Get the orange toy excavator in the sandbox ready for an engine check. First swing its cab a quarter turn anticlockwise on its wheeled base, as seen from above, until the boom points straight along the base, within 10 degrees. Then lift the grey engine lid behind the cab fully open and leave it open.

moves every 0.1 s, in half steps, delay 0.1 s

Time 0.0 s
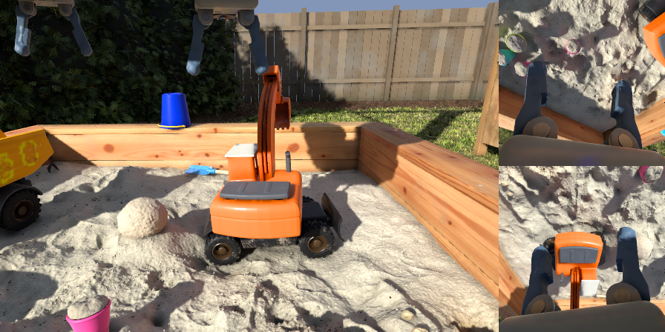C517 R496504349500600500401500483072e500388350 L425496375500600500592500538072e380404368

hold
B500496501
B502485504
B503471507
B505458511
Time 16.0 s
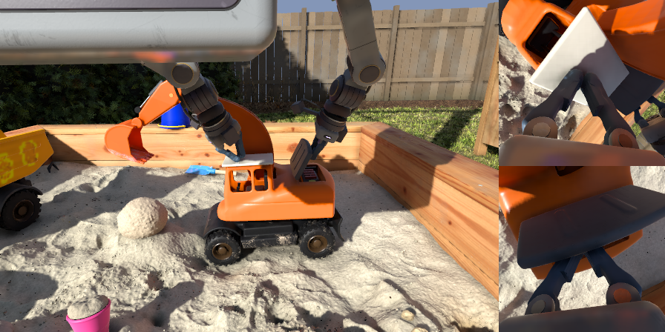C517 R540555434469588536512466593000e540464379 L496554425540583539575445538000e434476372

R465484500
R473492499
R479498498
R487500498
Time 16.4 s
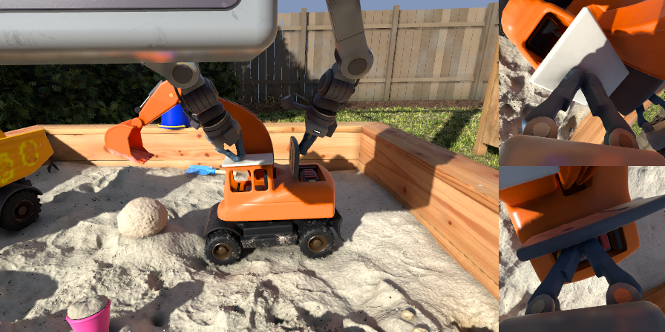C517 R535553434469588536512466593000e535460379 L496554425540583539575446538000e434476372

R488500500500500502500
hold
hold
hold
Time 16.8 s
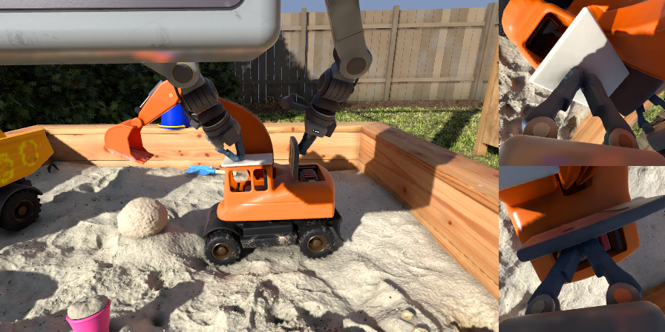C517 R535553434469588536512466593000e534460379 L496554425540583539575446539000e433476372

hold
hold
R517486493 L503490491
R544470484500500502540 L499466484500500500540
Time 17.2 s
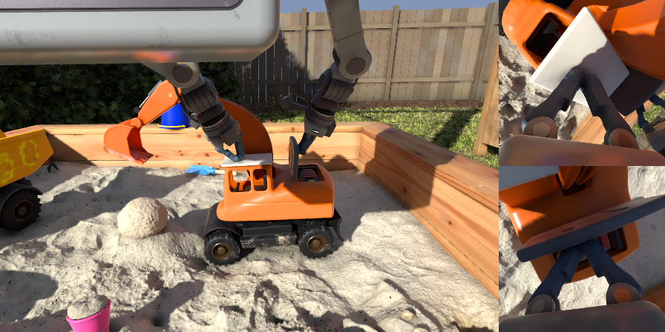C517 R535553434469588536512466593000e534460379 L496554424540583539575446539000e433476372

R573450464499506496540 L491438463500500500540
R588440447499514492540 L481418442500500500540
R588434435498524488540 L472412424500500500540
R581434430500530488540 L464414415500500500540
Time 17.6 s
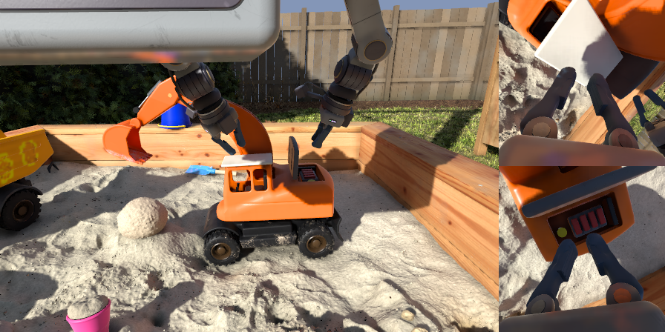C517 R546545429473589537515466593016e537454377 L494545418540583539575446539018e429468373

R566446437500526488540 L467428421498500500540
R550460450498520490540 L474444438498500500540
R531476472499512494534 L487466462
hold
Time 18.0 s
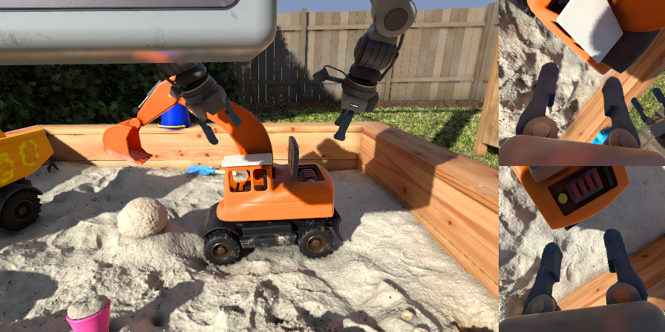C517 R555537419483590540526465590051e537442373 L489534407540583539575446539054e420456374

R506496497
hold
hold
hold
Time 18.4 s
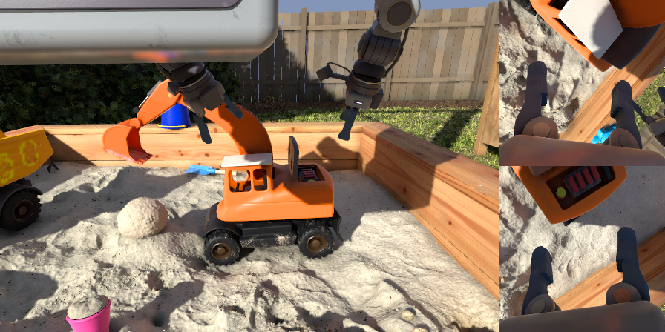C517 R557536418484590541527464589072e537440372 L489532405540583539575446539072e419454373

hold
hold
hold
hold
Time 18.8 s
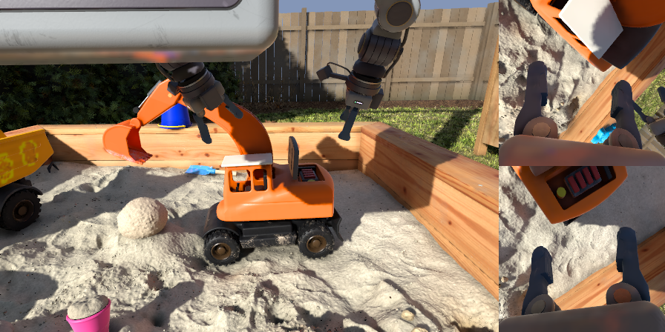C517 R557536418484590541527464589072e537440372 L489532405540583539575446539072e419454373

hold
hold
hold
hold
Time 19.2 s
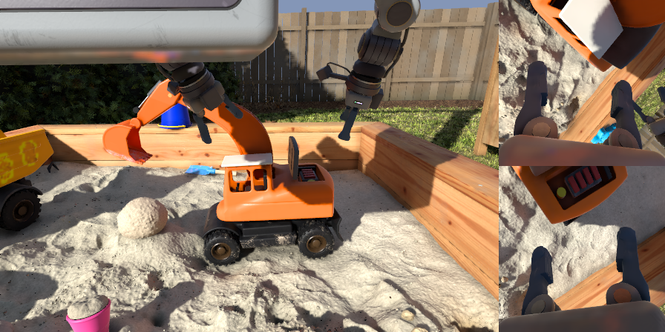C517 R557536418484590540527464589072e537440372 L489532405540583539575446539072e419454373

done
